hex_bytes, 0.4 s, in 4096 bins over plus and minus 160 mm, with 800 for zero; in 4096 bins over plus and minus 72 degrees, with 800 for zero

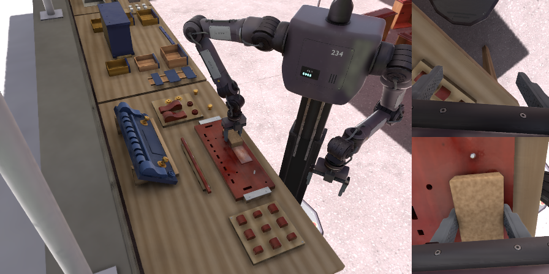R 143 1092 1177, 0 100 0, 93 0 37, 61. L 463 982 782, 0 100 0, 89 0 -46, 110. Base. Camera 1137, 1 68 73, 100 -1 0

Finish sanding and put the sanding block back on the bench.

7C27935667FE7FF82B8968027FF7FF800800800000800800800
